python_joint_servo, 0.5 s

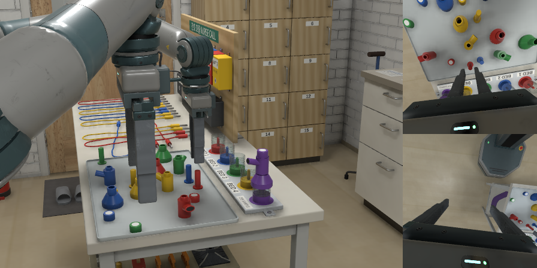R joints 106 66 -82 125 -71 105 -118, 445 -349 251, 0 0 -100, 0 100 0, 128. L joints 99 28 -103 95 -83 80 -114, 632 118 92, 1 0 -100, 1 100 0, 28. Torso joints 638. Base. Camera 379 -1044 540, 21 93 -31, 97 -23 -1
right.servo_j([1.857, 1.155, -1.424, 2.186, -1.233, 1.830, -2.057])
right.gripper.move(0.128)
left.servo_j([1.724, 0.484, -1.802, 1.660, -1.457, 1.392, -1.998])
left.gripper.move(0.028)
torso.move(0.638)
base.move(0.000, 0.000, 0.000)

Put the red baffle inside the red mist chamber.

left.servo_j([1.705, 0.481, -1.809, 1.654, -1.469, 1.381, -1.991])
